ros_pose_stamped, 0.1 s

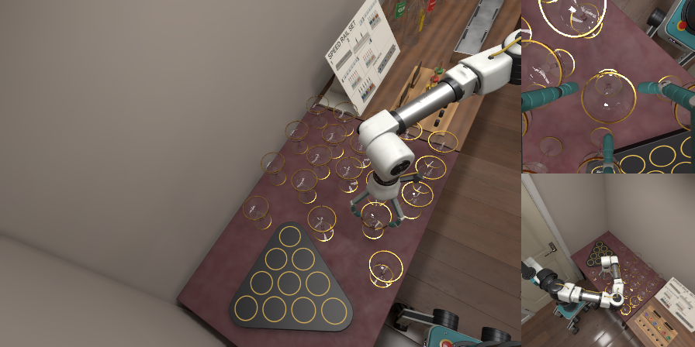R 429 -264 145, 0 0 -100, 2 100 0, 93, tips 0 -53 200, 45 27 199, -46 27 199. Base. Camera 412 174 1069, 37 -41 -83, -90 -40 -20
pose: {position: {x: 0.4293, y: -0.2635, z: 0.1454}, orientation: {x: 0.009, y: 1.000, z: 0.001, w: 0.002}}
gripper: {position: 0.0930}
thumb: {thumb_x: 0.0000, thumb_y: -0.0532, thumb_z: 0.1995}
index: {index_x: 0.0455, index_y: 0.0266, index_z: 0.1992}
middle: {middle_x: -0.0455, middle_y: 0.0267, middle_z: 0.1991}
base: {forward: 0.0000, left: 0.0000, turn_left: 0.000}

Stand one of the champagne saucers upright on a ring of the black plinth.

pose: {position: {x: 0.4295, y: -0.2633, z: 0.1422}, orientation: {x: 0.009, y: 1.000, z: 0.001, w: 0.002}}
gripper: {position: 0.0948}
thumb: {thumb_x: 0.0000, thumb_y: -0.0543, thumb_z: 0.1995}
index: {index_x: 0.0471, index_y: 0.0273, index_z: 0.1992}
middle: {middle_x: -0.0472, middle_y: 0.0273, middle_z: 0.1991}
base: {forward: 0.0000, left: 0.0002, turn_left: 0.000}
